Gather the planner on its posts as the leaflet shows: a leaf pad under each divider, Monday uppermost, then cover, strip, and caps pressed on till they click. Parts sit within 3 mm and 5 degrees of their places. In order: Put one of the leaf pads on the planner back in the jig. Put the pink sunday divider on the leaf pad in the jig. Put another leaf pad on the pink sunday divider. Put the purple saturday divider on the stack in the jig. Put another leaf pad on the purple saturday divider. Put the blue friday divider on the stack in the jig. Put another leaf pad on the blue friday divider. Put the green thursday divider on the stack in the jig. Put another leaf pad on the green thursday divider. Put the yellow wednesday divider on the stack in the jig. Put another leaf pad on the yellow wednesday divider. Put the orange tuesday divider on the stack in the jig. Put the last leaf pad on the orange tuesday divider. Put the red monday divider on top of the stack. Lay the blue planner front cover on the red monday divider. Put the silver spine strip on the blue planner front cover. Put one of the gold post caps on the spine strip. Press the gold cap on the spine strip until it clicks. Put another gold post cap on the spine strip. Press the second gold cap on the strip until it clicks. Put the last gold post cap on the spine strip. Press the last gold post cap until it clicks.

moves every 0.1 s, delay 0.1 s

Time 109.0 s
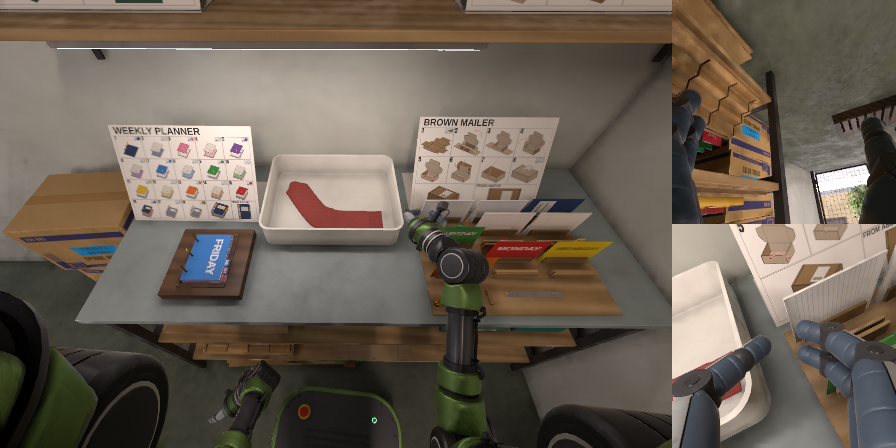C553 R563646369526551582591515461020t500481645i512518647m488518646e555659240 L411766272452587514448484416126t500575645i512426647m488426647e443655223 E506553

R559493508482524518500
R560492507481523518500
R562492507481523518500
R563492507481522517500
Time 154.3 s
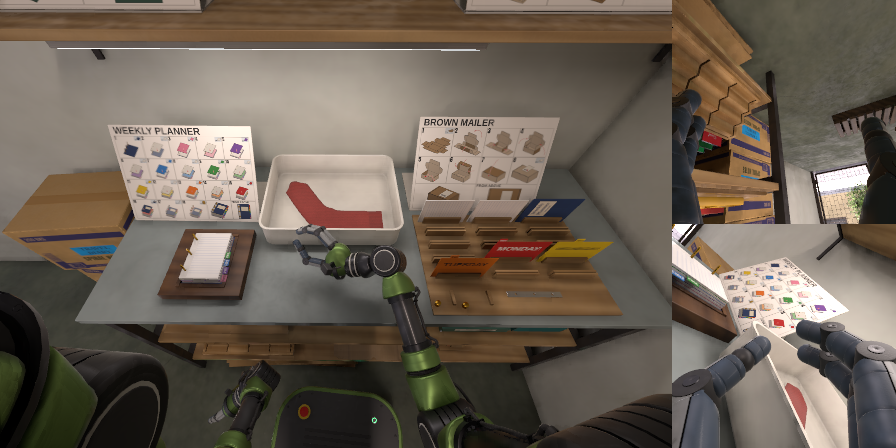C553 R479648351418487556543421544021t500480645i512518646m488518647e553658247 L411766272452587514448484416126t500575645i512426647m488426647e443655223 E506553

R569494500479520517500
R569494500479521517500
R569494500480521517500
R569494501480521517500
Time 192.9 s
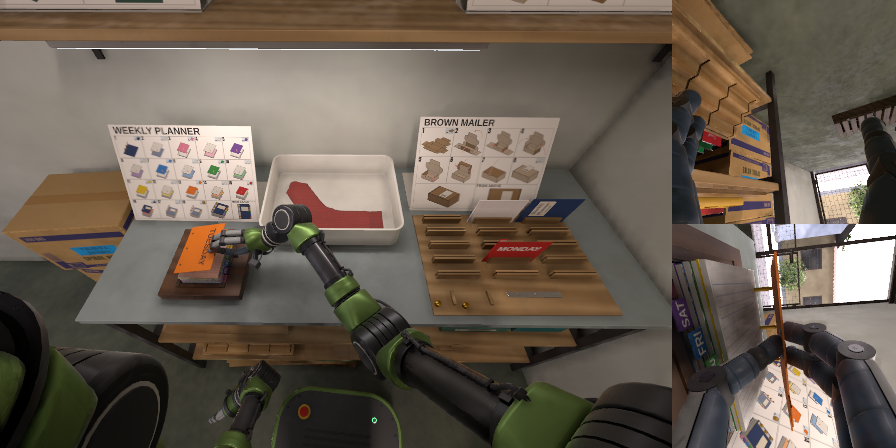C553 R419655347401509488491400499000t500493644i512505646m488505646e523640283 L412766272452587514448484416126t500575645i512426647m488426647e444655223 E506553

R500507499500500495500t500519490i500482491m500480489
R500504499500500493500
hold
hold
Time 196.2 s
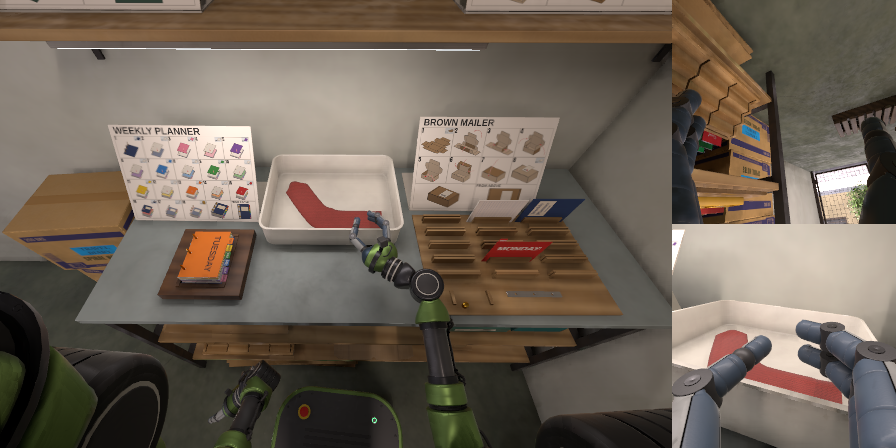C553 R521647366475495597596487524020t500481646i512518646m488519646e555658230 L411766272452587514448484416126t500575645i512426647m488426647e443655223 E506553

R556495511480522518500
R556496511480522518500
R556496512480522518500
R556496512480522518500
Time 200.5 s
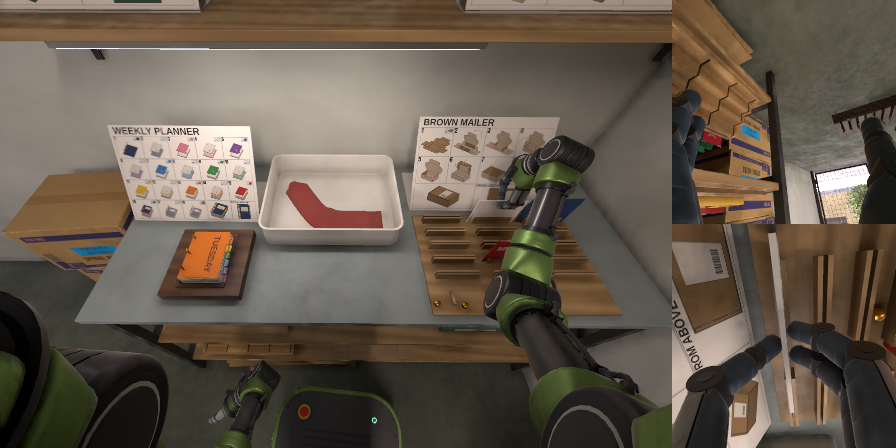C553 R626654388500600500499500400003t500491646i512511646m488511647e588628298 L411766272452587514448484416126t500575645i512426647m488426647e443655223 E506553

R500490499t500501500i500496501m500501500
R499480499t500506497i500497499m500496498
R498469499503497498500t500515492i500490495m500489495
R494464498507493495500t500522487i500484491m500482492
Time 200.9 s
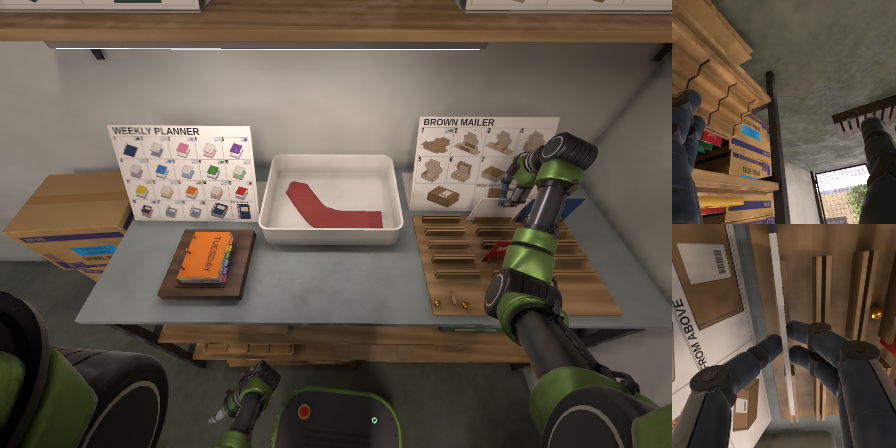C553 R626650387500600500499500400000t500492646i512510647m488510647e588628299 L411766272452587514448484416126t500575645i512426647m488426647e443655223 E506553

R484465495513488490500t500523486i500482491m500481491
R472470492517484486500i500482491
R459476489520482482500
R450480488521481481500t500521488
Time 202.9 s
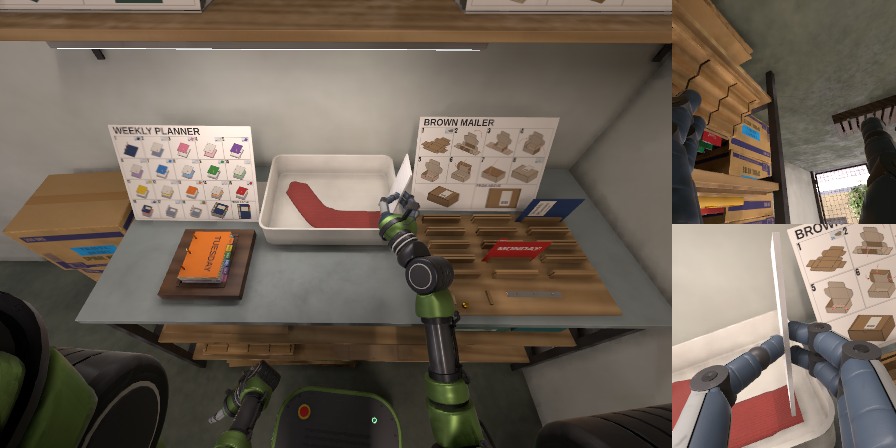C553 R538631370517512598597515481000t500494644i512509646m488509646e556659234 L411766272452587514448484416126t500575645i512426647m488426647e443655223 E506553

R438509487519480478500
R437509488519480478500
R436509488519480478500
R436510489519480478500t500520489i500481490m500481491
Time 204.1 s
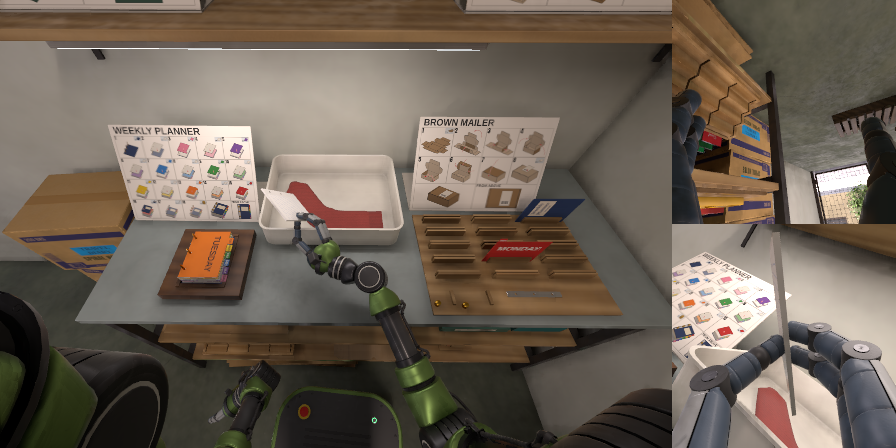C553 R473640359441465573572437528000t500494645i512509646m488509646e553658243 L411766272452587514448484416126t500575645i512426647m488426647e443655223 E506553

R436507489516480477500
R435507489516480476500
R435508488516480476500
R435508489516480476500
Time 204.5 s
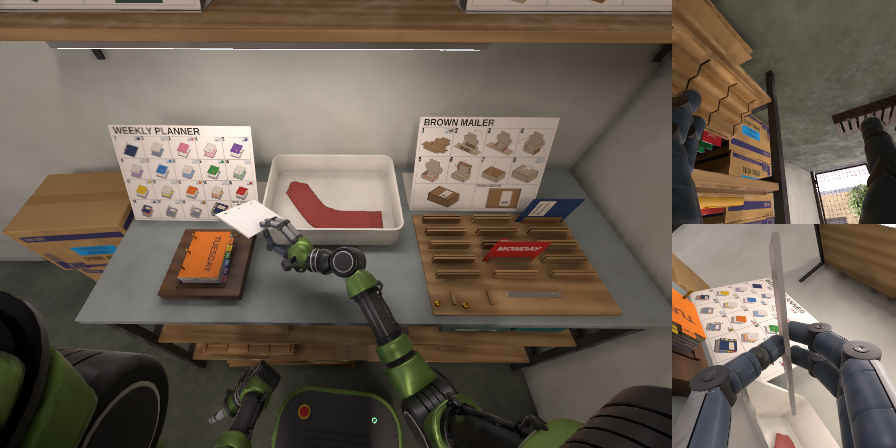C553 R451643355418472551546416528000t500494645i512509646m488509646e546657255 L411766272452587514448484416126t500575645i512426647m488426647e444655223 E506553

R437509489517480477500
R441510490517479478500
R449511491517479481500
R459512493516479483500
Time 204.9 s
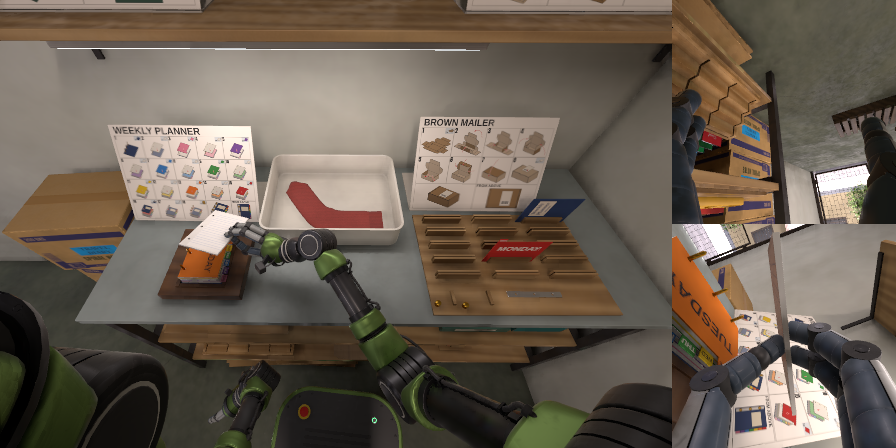C553 R429647351404488525516403517000t500494645i512509646m488509646e535651268 L412766272452587514448484416126t500575645i512426647m488426647e444655223 E506553

R472512495514481487500
R483511497512484491500
R493507498508490495500
R498503499
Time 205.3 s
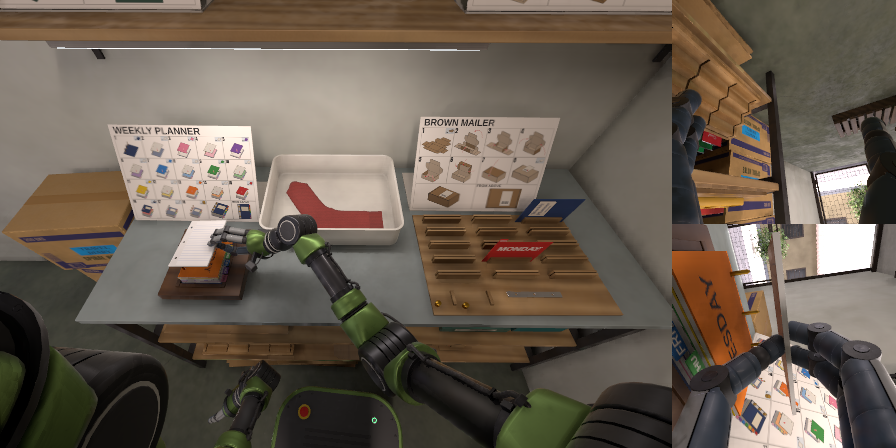C553 R420651349400500503500400502000t500494645i512509646m488509646e527645278 L412766272452587514448484416126t500575645i512426647m488426647e444655223 E506553

hold
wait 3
R501499499500500500500
R502499499
hold
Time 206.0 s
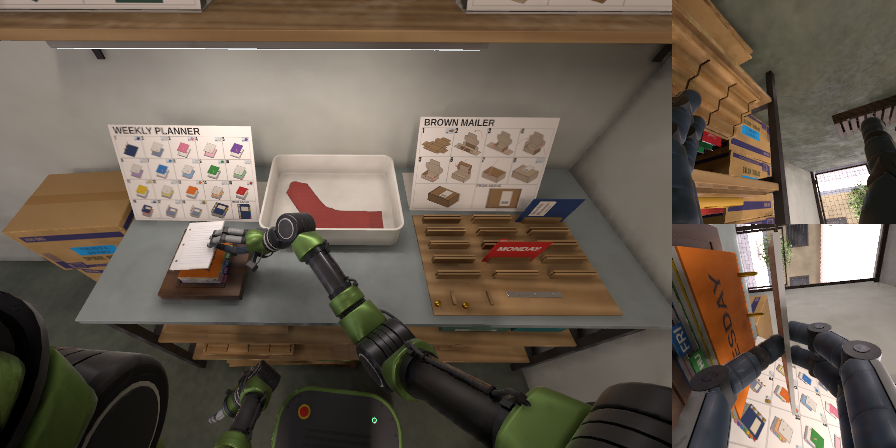C553 R419652349400501501499400500000t500494645i512509646m488509646e525643279 L412766272452587514448484416126t500575645i512426647m488426647e444655223 E506553

hold
hold
R501504499500499498500
R501509500500498496500
R501512500
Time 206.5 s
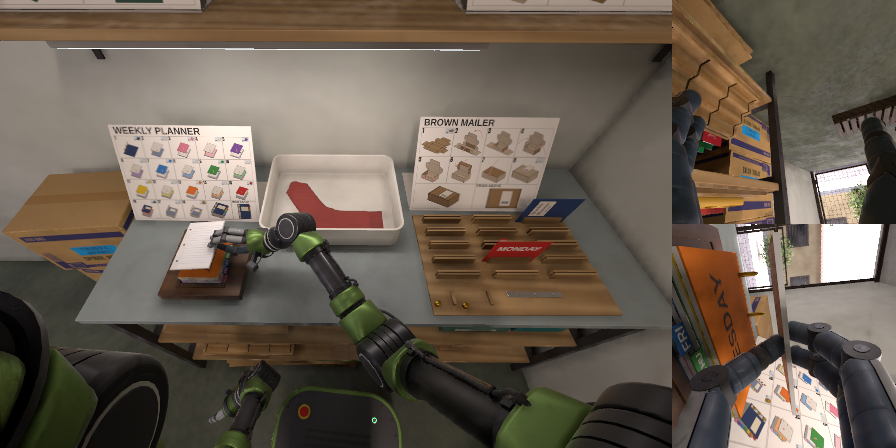C553 R420652349400502501498400500000t500494645i512509646m488509646e525643279 L412766272452587514448484416126t500575645i512426647m488426647e444655223 E506553

R501512500500499497500t500519490i500480489m500480490
R500509499500500495500
R500505499500500491500
R500502499500500492500
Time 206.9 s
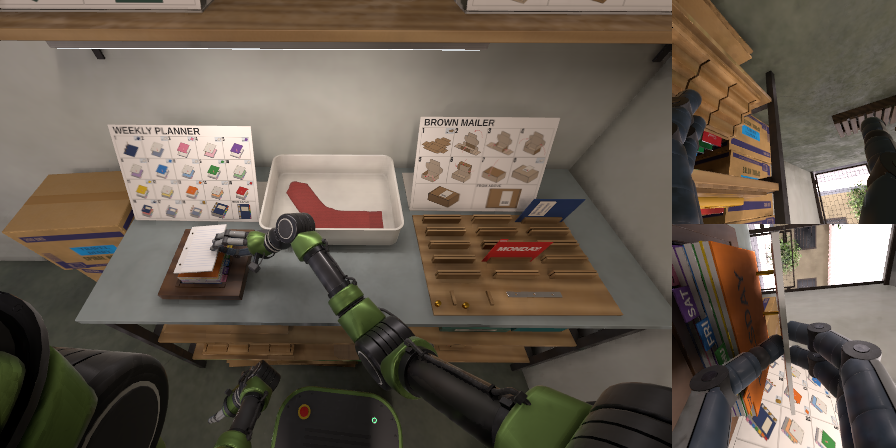C553 R420656349400506499494400500000t500494645i512509646m488509646e525643280 L412766272452587514448484416126t500575645i512426647m488426647e444655223 E506553

hold
R501500499500500498500
hold
hold
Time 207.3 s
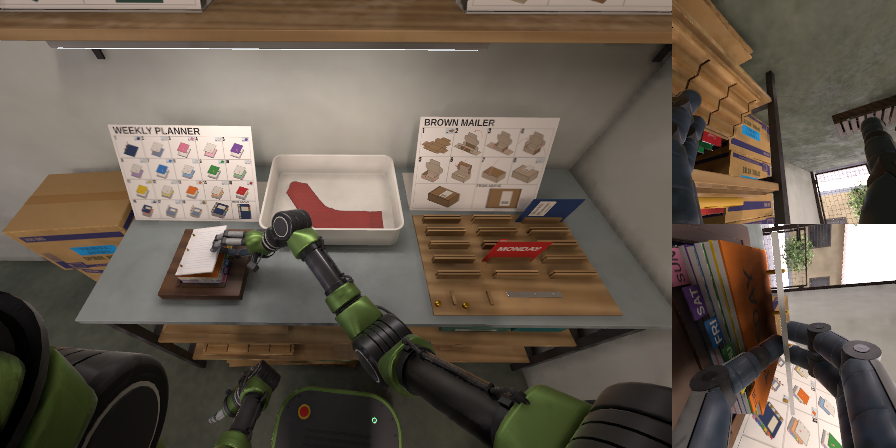C553 R419657349401513499487401501000t500494645i512508646m488508646e524642281 L412766272452587514448484416126t500575645i512426647m488426647e444655223 E506553

R502498499t500515492i500485492m500485493
R505496499t500505498i500495498m500495498
R513493499t500499500i500501500m500501500
R523491499499501501500t500498500i500502500m500502500
R534488499494506505500t500498500i500503500m500503500
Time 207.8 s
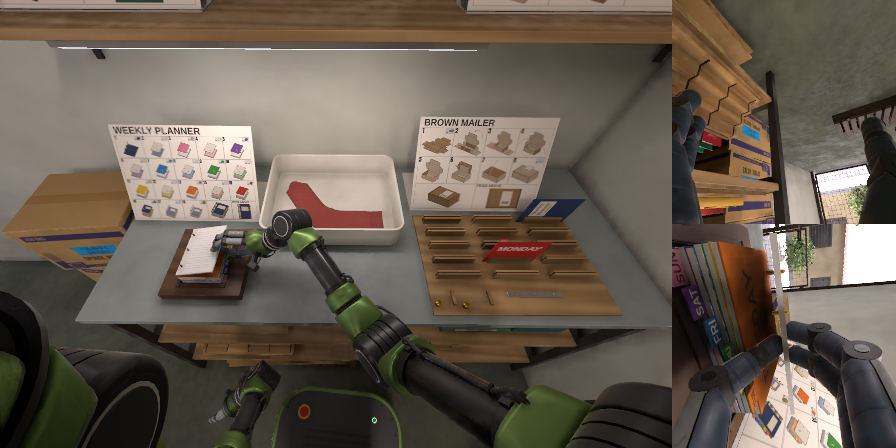C553 R420657349401514499486401500001t500492646i512509646m488509647e524642281 L412766272452587514448484416126t500575645i512426647m488426647e444655223 E506553

R541487498489513509500t500497500i500504500m500504500
R548487499484518513500t500490500i500508500m500508500
R553488499481521515500i500506500
R557489501480522516500
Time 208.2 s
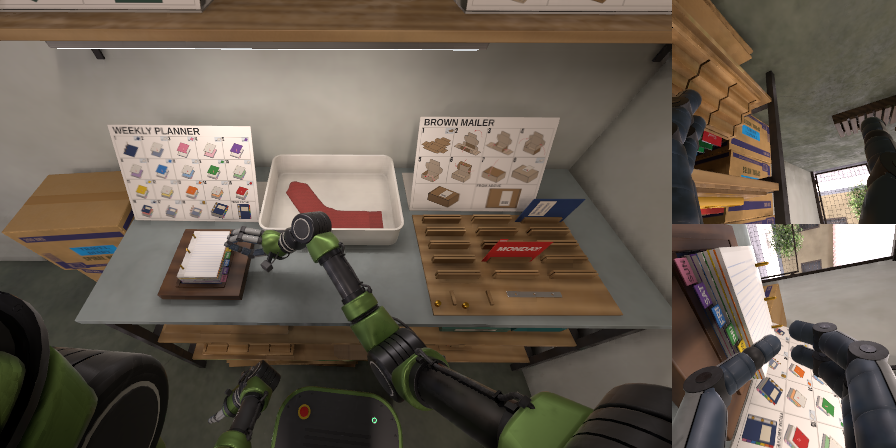C553 R433653349401507510495401512010t500487646i512514646m488514646e532648274 L412766272452587514448484416126t500575645i512426647m488426647e444655223 E506553

R559491501480522516500
R559492501480522517500
R559493501480522517500i500501500
R558493501480522517500
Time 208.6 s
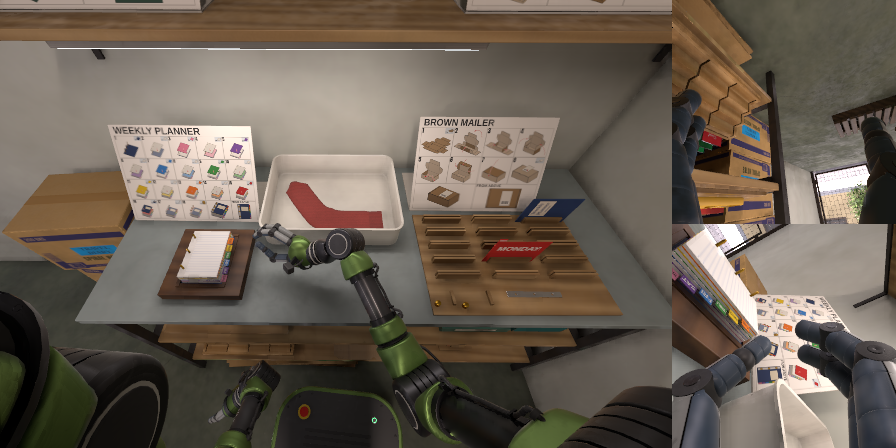C553 R452649351407494535518407533020t500481645i512518646m488518646e544655261 L412766272452587514448484416126t500575645i512426647m488426647e444655223 E506553

R558493502480522516500
R557492502480522516500
R557492502480523516500
R557493501480523516500
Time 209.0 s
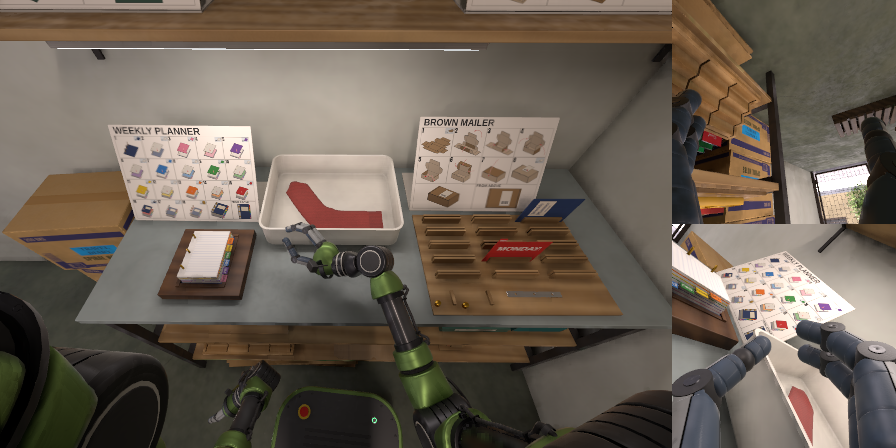C553 R472647352421489560544423545021t500481645i512518646m488519646e552658247 L411766272452587514448484416126t500575645i512426647m488426647e444655223 E506553

R558493502480523516500
R558493502480523517500
R558493502480523516500
R558493501480523516500
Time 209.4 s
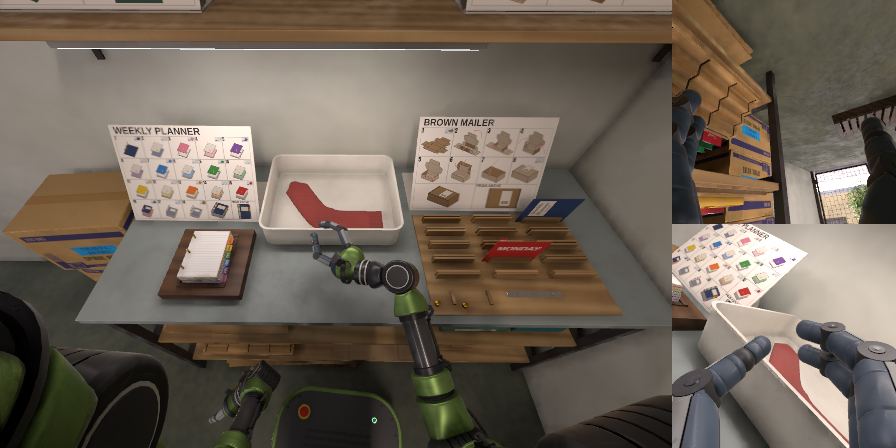C553 R492645354441494580569444546021t500481645i512518646m488519646e556659235 L411766272452587514448484416126t500575645i512426647m488426647e443655223 E506553

R558493501481523516500
R558493501481523516500
R558493502481523516500
R557493501481523516500
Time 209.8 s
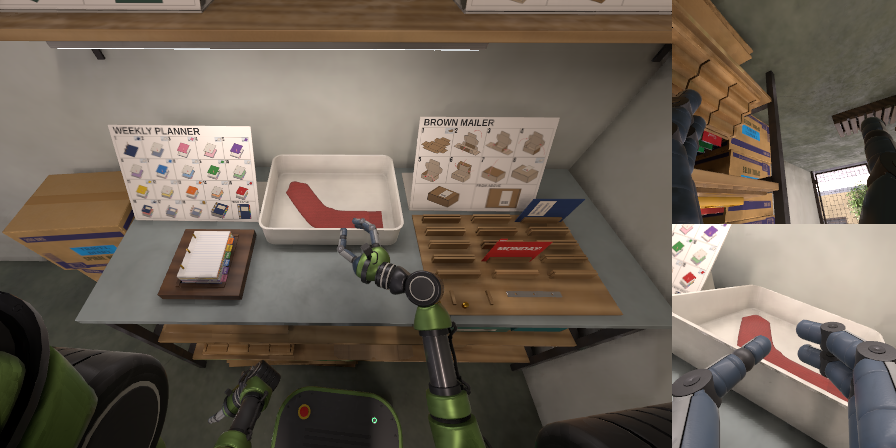C553 R512643355464505593588469535021t500481645i512518646m488519646e556658226 L411766272452587514448484416126t500575645i512426647m488426647e443655223 E506553

R557493501481523517500
R557494500481523517500
R557494500481524516500
R556494500482524516500
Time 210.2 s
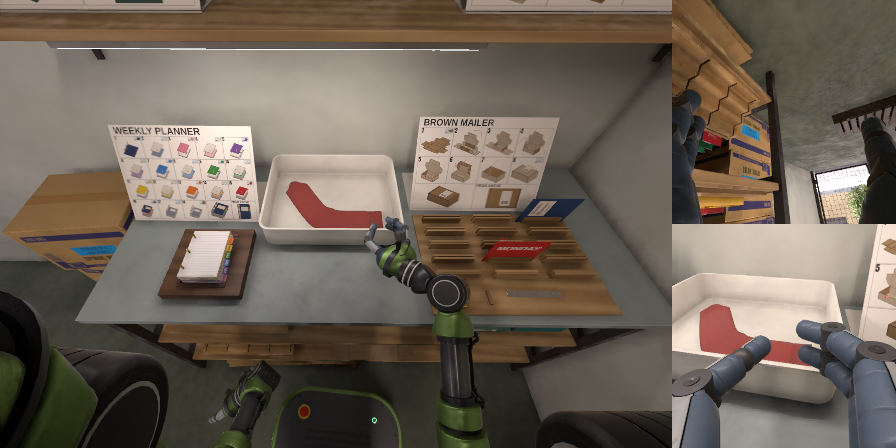C553 R532641355487522597599493515021t500481645i512518646m488519646e555658223 L411766272452587514448484416126t500575645i512426647m488426647e443655223 E506553

R556494500482524516500
R556494499482524517500
R557494499482525516500
R557495498482525516500
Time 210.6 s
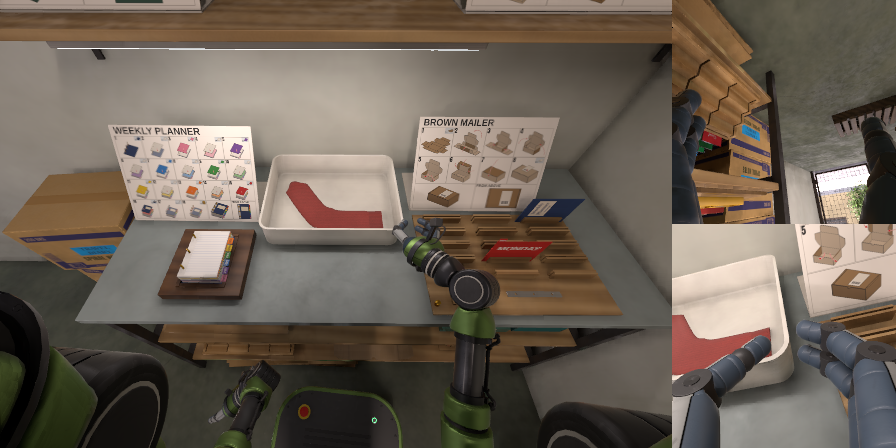C553 R551640355506542591598513488021t500481645i512518646m488519646e553658227 L411766272452587514448484416126t500575645i512426647m488426647e443655223 E506553

R557495498482525516500
R558496497482525516500
R558496497482525516500
R559497497482525516500
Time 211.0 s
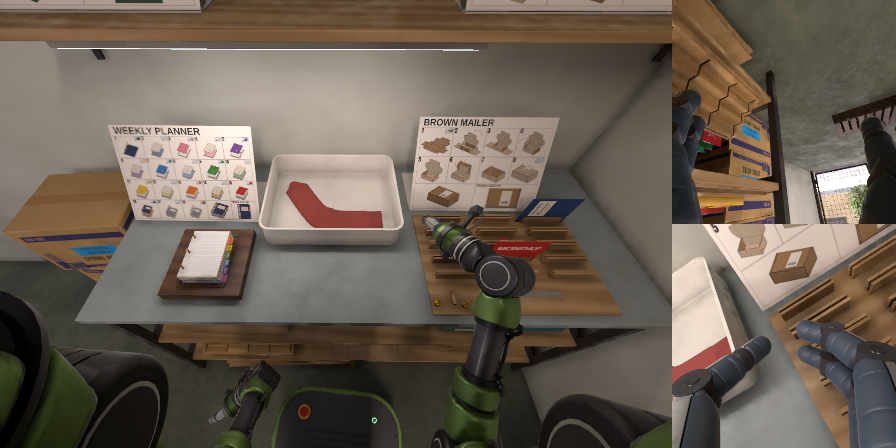C553 R571639354520562576587525457021t500481645i512518646m488519646e555659237 L411766272452587514448484416126t500575645i512426647m488426647e443655223 E506553

R560498497483525516500
R561499496482525516500
R562500496482525516500
R561500496482525517500
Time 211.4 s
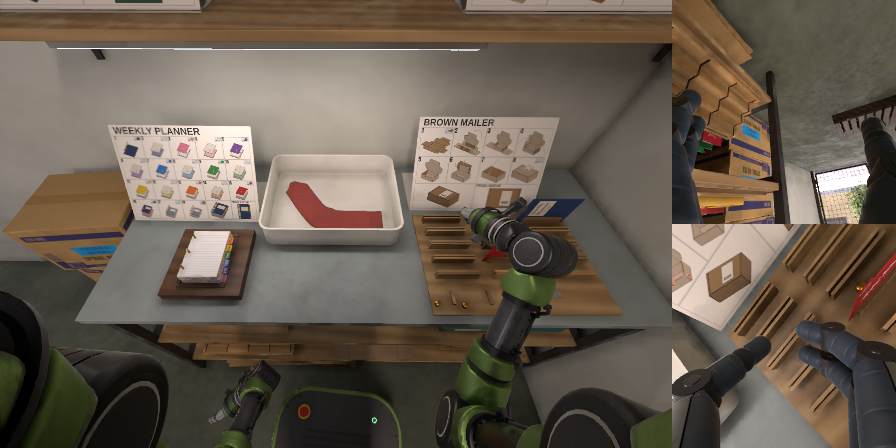C553 R591639353525580555566528430021t500481645i512518646m488519646e562657252 L411766272452587514448484416126t500575645i512426647m488426647e443655223 E506553

R560501496482524516500
R556503496482524516500
R552505497482524516500
R544509497483524516500
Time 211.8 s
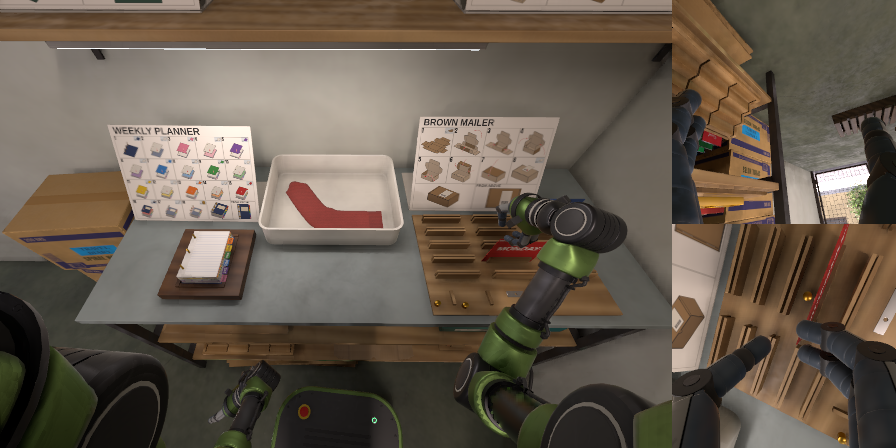C553 R611640351519593530538521410021t500481645i512518646m488519646e574652267 L411766272452587514448484416126t500575645i512426647m488426647e443655223 E506553

R536511498483523515500
R525512498485520513500
R516511499487517511500
R507508499492511507500
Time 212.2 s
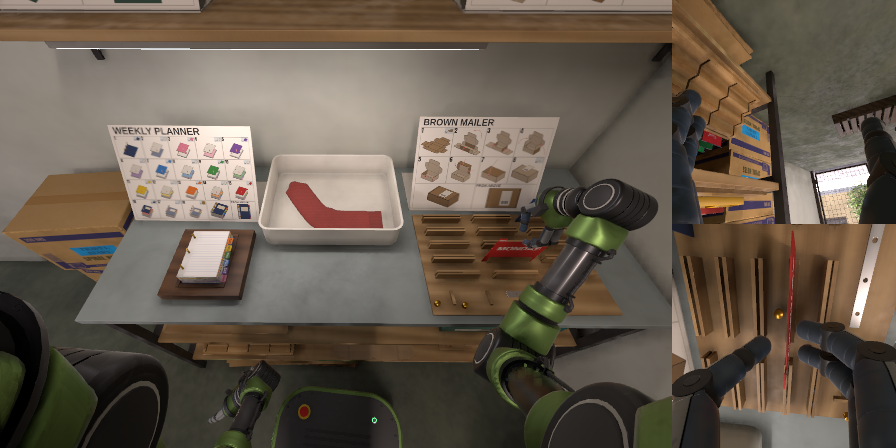C553 R624644350506600507510507401021t500481645i512518646m488519646e583646276 L411766272452587514448484416126t500575645i512426647m488426647e443655223 E506553

hold
hold
hold
hold
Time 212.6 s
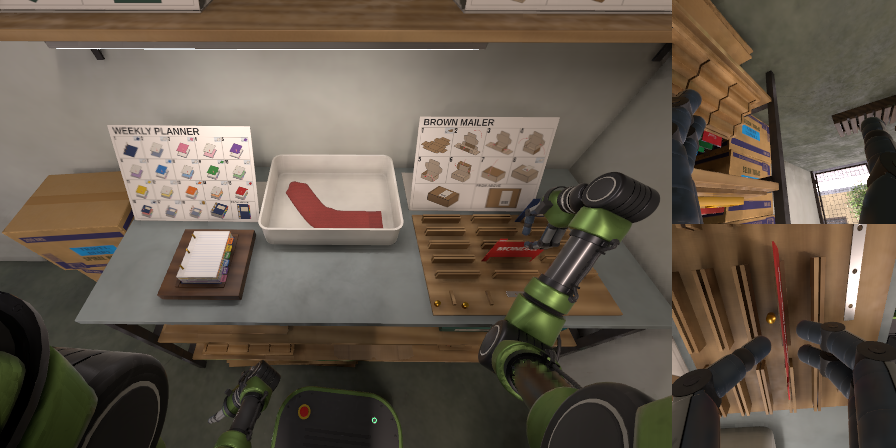C553 R626646350500600500500500400021t500481645i512518646m488519646e585644278 L411766272452587514448484416126t500575645i512426647m488426647e443655223 E506553

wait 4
R499508499501500500500t500505500i500496500m500495500
R499516499502500500500
R499520498t500505500i500496500m500495500
R499517499502500500500t500505500i500496500m500495500
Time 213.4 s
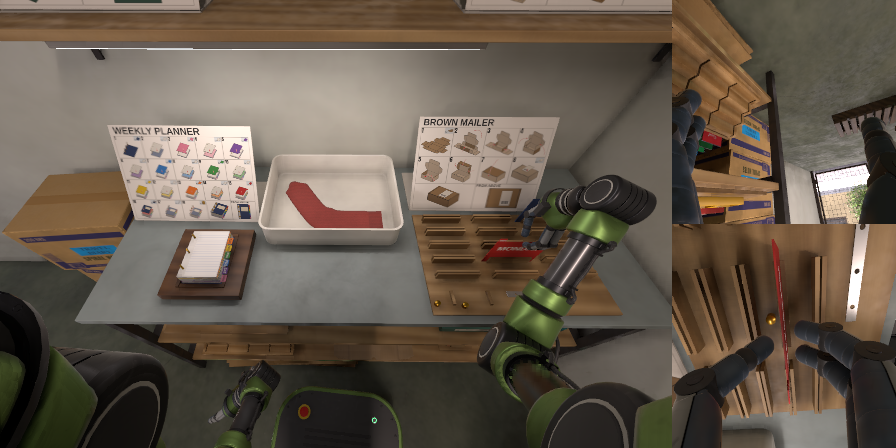C553 R626649350500600501500501400014t500484645i512516646m488515647e584645277 L411766272452587514448484416126t500575645i512426647m488426647e443655223 E506553

R499511499t500505500i500496500m500495500
R499506499t500505500i500496500m500495500
Rt500505500i500496500m500495500
R499499499t500505500i500496500m500495500
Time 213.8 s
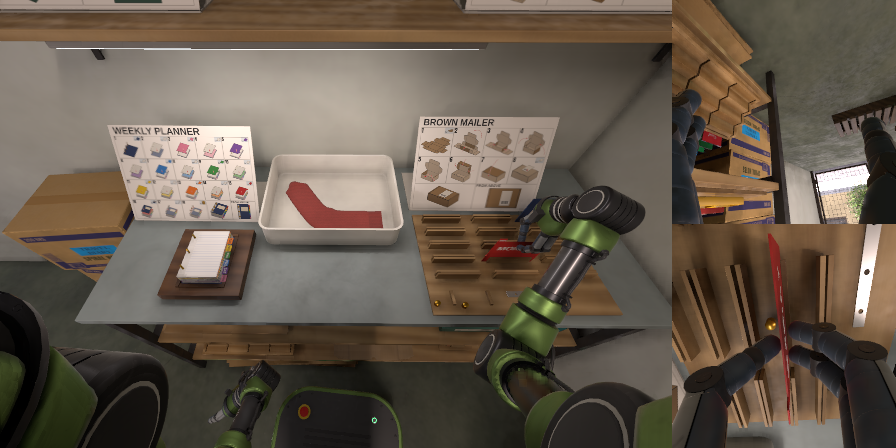C553 R626653350500600502500502400004t500490645i512512646m488510647e583647274 L411766272452587514448484416126t500575645i512426647m488426647e443655223 E506553

R500490499i500496500m500495500
R499480499t500499500i500496501m500500499
R498469499502497497500t500502499i500499500m500497499
R494464500504492494500t500511495i500494497m500491496
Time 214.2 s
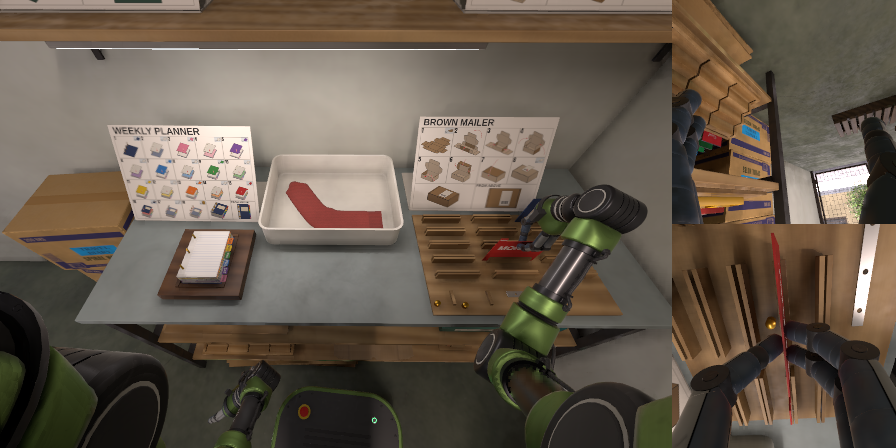C553 R626651350500600502500502400000t500492646i512508647m488508647e583646275 L411766272452587514448484416126t500575645i512426647m488426647e443655223 E506553

R484464501508485488500t500520489i500488493m500485493
R472469501511480484500t500525485i500482490m500481490
R459475503514477481500t500523486
R449480504515476481500t500522487m500481490
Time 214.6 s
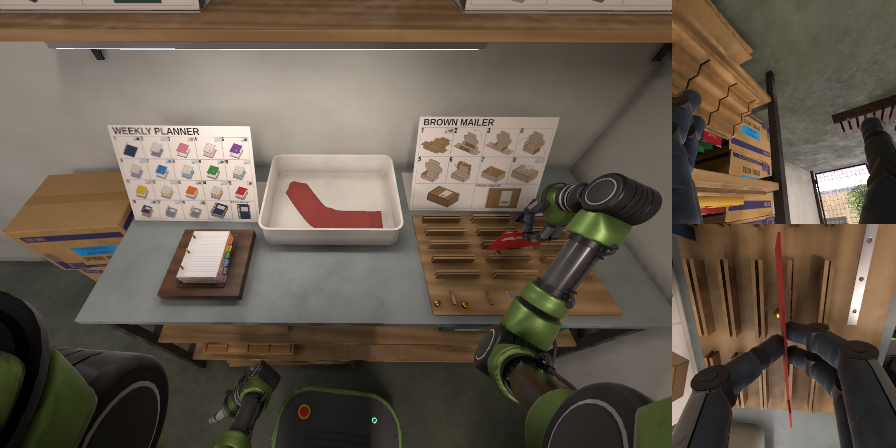C553 R622640351511599510514509401000t500494645i512507646m488506647e582646276 L411766272452587514448484416126t500575645i512426647m488426647e443655223 E506553

R441484505515476480500
R436486506515476480500
R433488507515476480500
R431489507515476480500
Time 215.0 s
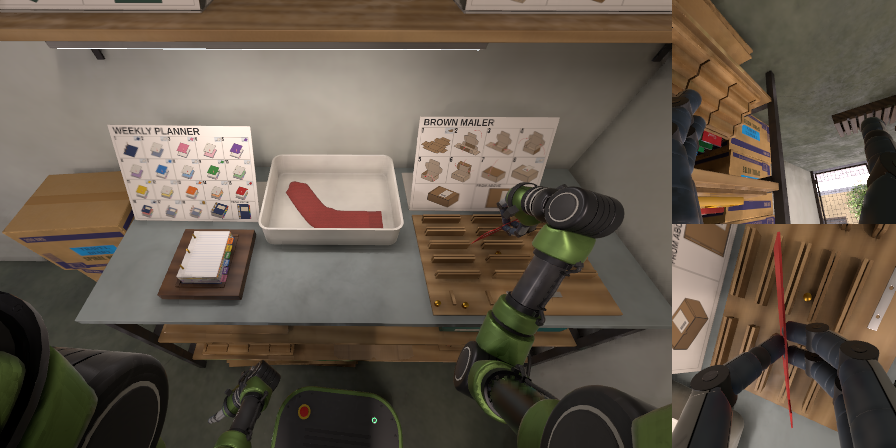C553 R604634353527591532544518412000t500494645i512507646m488506646e571652269 L411766272452587514448484416126t500575645i512426647m488426647e443655223 E506553

R431490507515476481500
R432490507516476481500
R434490507516476481500
R435490507516476480500
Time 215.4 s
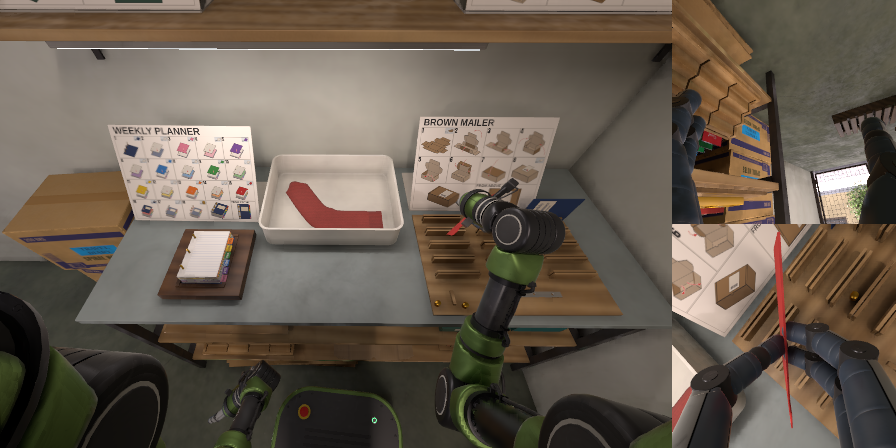C553 R581630356535576555570518431000t500494645i512507646m488506646e560656259 L411766272452587514448484416126t500575645i512426647m488426647e443655223 E506553

R436491506516476480500
R437492506516476480500
R438494505516476481500
R438496503516476481500
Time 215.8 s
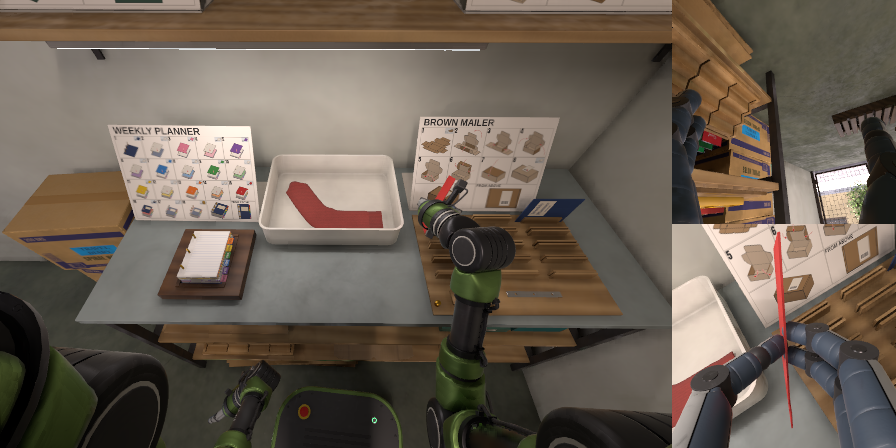C553 R560627360532555577589509456000t500494645i512507646m488506646e555658248 L411766272452587514448484416126t500575645i512426647m488426647e443655223 E506553

R438499501516475481500
R437501500516475481500
R437504498516475481500
R437507497516475482500
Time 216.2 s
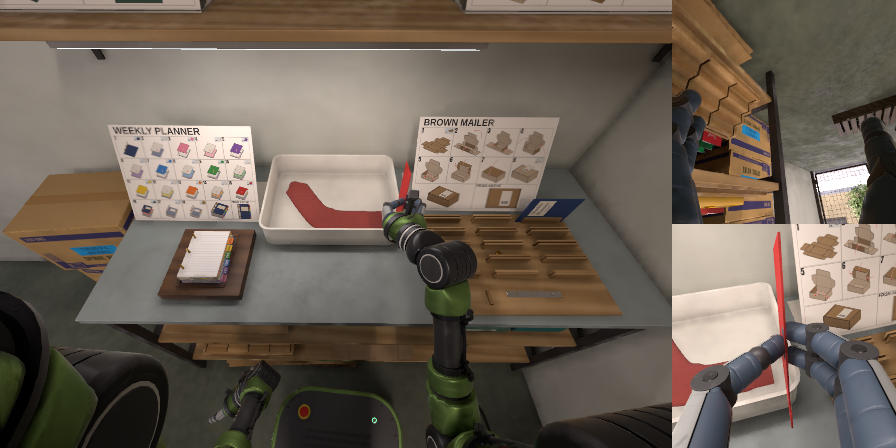C553 R538625361519534592598493483000t500494645i512507646m488506646e555659240 L411766272452587514448484416126t500575645i512426647m488426647e443655223 E506553

R437509495516475482500
R437511495516474482500
R437513494516474482500
R437514493516474482500
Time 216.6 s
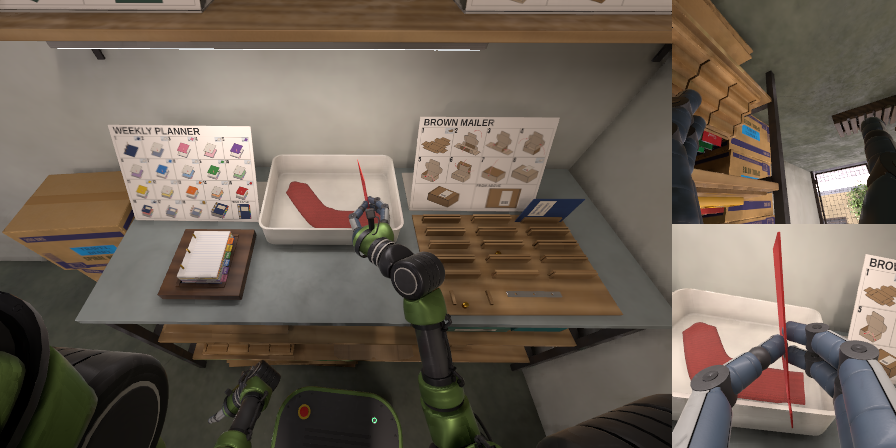C553 R516627360497514599596472507000t500494645i512507646m488506646e556659235 L411766272452587514448484416126t500575645i512426647m488426647e443655223 E506553

R438514493517475482500
R439514493517475483500
R440514493517474483500
R440514493517474483500
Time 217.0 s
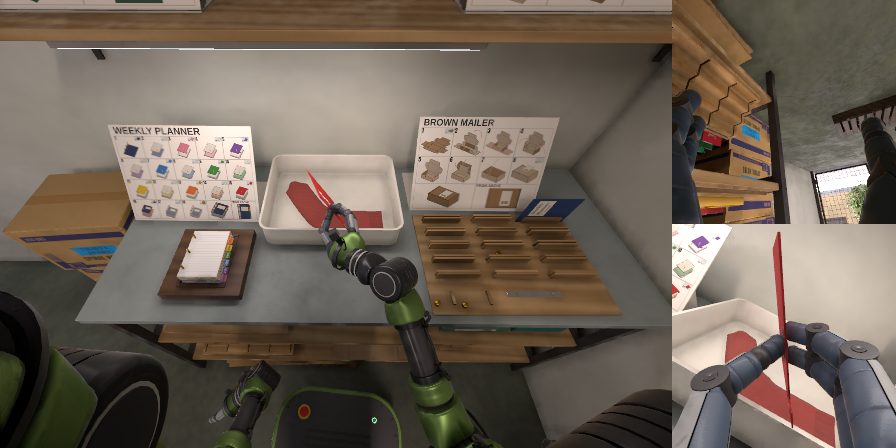C553 R495632358470499595583450525000t500494645i512507646m488506646e556659237 L411766272452587514448484416126t500575645i512426647m488426647e443655223 E506553

R439514493517474483500
R439514493517475483500
R438513492517475482500
R437512492517474482500t500521488i500481490
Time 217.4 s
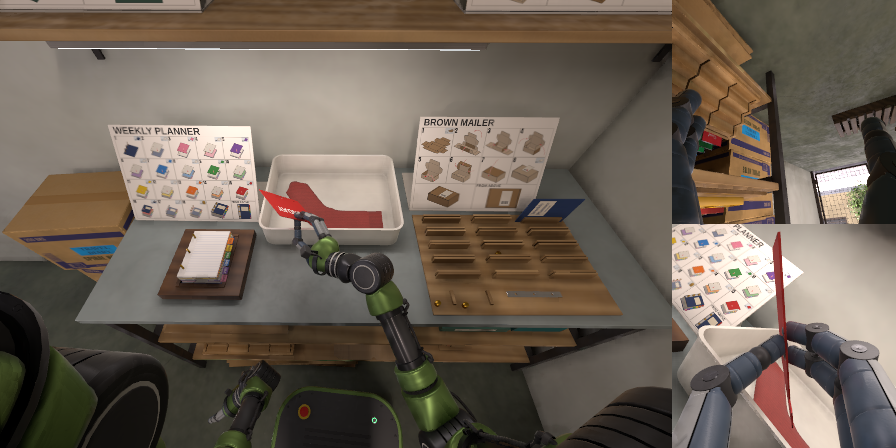C553 R474636356443490581562429535000t500494645i512507646m488506646e552658244 L411766272452587514448484416126t500575645i512426647m488426647e443655223 E506553

R436512492516474482500
R436512493516474482500
R436511493516475483500
R437511493517475483500
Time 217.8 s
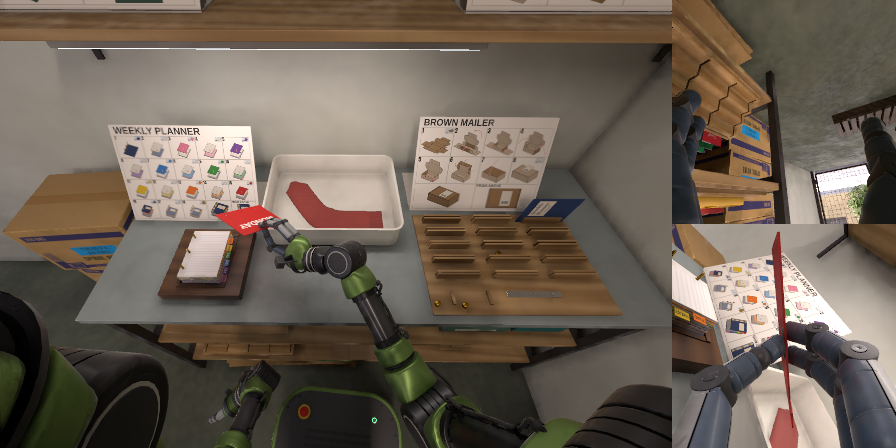C553 R451641353420490559535412533000t500494645i512507646m488506646e545656256 L411766272452587514448484416126t500575645i512426647m488426647e444655223 E506553

R440511493517474484500
R444512494517474485500
R453513495517474486500
R462513496516476488500
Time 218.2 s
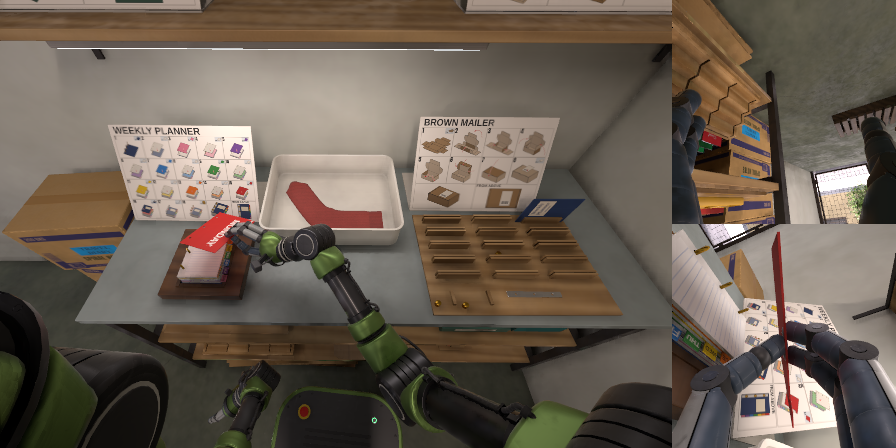C553 R430645351405498531509403521000t500494645i512507646m488506646e533651269 L412766272452587514448484416126t500575645i512426647m488426647e444655223 E506553

R475512498515479491500
R486511498512482494500
R494507499508488496500
hold
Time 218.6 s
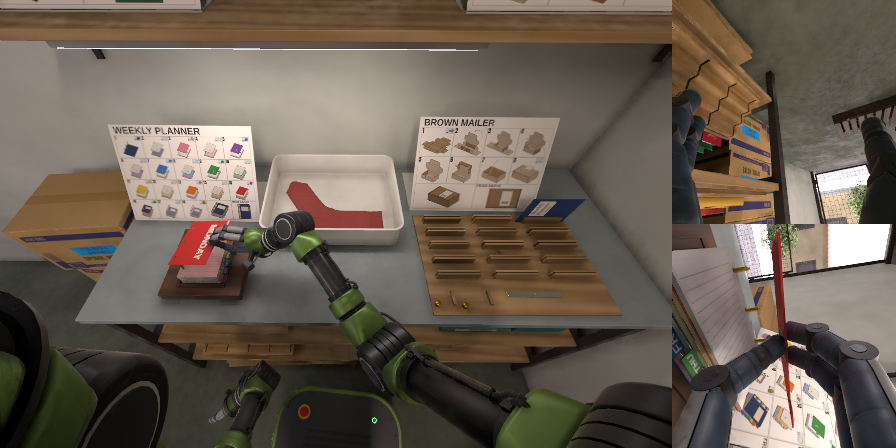C553 R420650349400506506494400504000t500494645i512507646m488506646e525644278 L412766272452587514448484416126t500575645i512426647m488426647e444655223 E506553

hold
hold
hold
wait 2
R502499499
